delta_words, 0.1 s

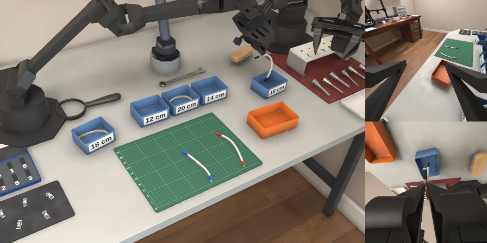R 257 616 1020, 47 85 22, -44 2 90, 3. L 415 574 950, -43 37 -82, -86 10 50, 66. Camera 773, 3 66 75, 100 -5 0

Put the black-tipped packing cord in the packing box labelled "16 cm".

R right 1 down 28 near 1 tipnear 1 tipleft 2 close 3
